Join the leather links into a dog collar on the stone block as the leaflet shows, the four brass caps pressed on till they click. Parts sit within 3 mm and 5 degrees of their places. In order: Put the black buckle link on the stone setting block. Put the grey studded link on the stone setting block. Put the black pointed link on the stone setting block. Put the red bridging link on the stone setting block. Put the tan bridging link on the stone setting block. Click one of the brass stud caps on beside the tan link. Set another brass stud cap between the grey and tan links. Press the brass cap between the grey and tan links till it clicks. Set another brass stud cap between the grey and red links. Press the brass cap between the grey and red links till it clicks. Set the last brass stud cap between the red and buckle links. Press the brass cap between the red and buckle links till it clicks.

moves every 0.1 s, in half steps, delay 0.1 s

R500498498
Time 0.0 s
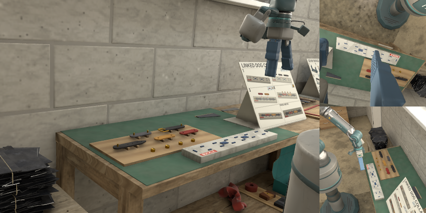C512 R587525496500600501425500434090e600403421

R494498501500504500500
R484500506501510502494
R471502516501518504500
R461504525501526506496
R454506530501532506500
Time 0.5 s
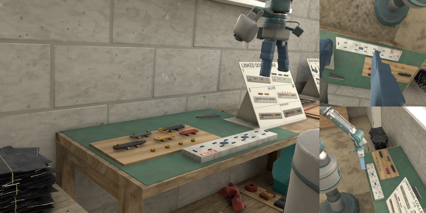C512 R582525499498600501419499442080e599404423

R451506531502534507496
R451506533502534507500
R449506533502534509496
R449506533502532509500
R451506533502532509495
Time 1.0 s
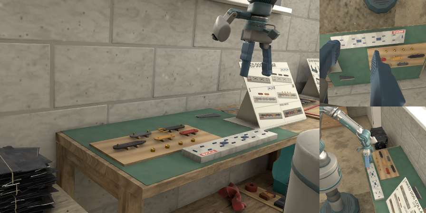C512 R569528509492600503405493470072e595408431

R451506533502534509500
R449506533502534507496
R449506533502534507500
R449506533502534509496
R451506533502534509500
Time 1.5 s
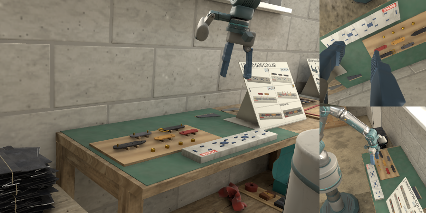C512 R555530518487599507401487502059e589412439

R451506533502534507496
R451506533502534507500
R451506533502534509496
R450504535502532509500
R451504533502532507495
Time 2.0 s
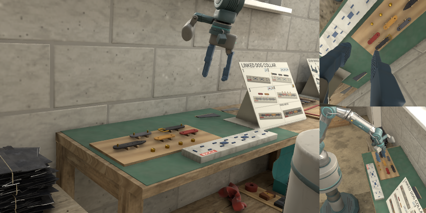C512 R541533528483598512408480534051e583417446

R451506533502534507500
R449506533504534509496
R451506533504534509500
R451506533502534507497
R453506534502532507500
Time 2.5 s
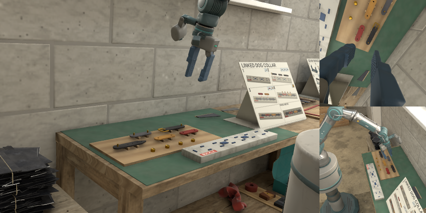C512 R527535538482596519425474561039e576423452

R456506530502530507500
R465502524502526507500
R475500517501518504500
R488500507501510502500
R496498501502502500497
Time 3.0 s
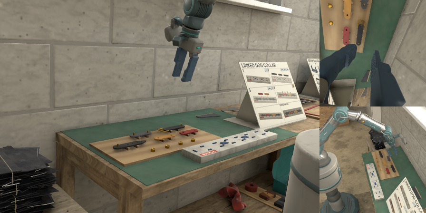C512 R518537546482596524443470576039e570430456

R499496498502500500500
hold
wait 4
R501496496
R501494494
hold
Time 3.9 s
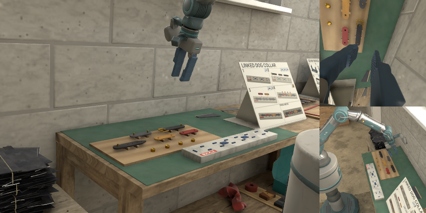C512 R517537546482595525443470576036e570430456

hold
hold
R500498498
R500504498e497514505
R500516498e497524505
R501528496e497536503
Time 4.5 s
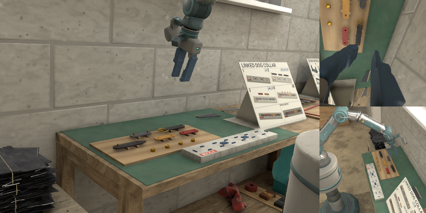C512 R518537545482595524443470576036e570430456

R501538496e497544503
R501546496e496550507
R500548498e494550507
R500544498e496548507
R501538496e497546505
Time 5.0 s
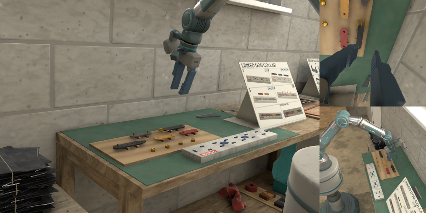C512 R518550545482595525443470576036e570441456

R501536496e497546503
R501538496e497548503
R499540498e497548505
R499536498e497546505
R500534498e497544503
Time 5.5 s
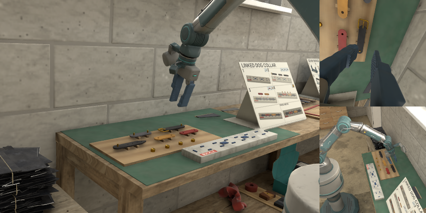C512 R517561545482595524443470576036e570452456

R500538498e497546503
R500538498e497546503
R500538498e497546503
R501538496e497546503
R501540496e497548503
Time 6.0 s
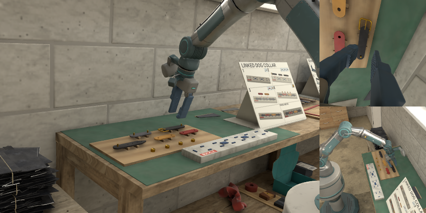C512 R517572545482595525443470576036e569463456

R500534498e498546501
R500522498e500540500
R500508498
hold
hold
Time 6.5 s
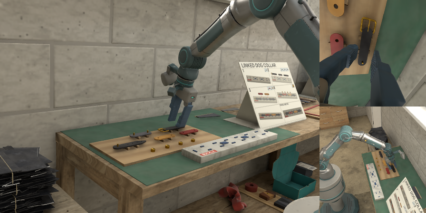C512 R518579545482595524443470576036e570472456

hold
hold
R502498499
R512500509500498500500
R522500520500496500500
R527500523500494500500
